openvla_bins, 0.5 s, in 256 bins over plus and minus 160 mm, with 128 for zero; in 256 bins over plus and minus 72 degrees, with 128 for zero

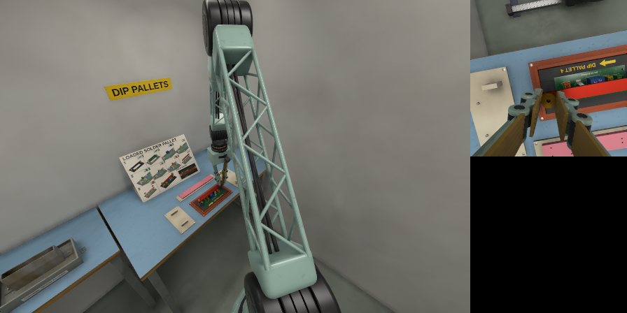R -87 151 1052, 0 83 56, -86 29 -42, 24. Base. Camera 803, 0 -83 -56

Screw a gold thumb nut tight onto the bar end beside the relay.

128 128 128 128 125 126 57 128 128 128
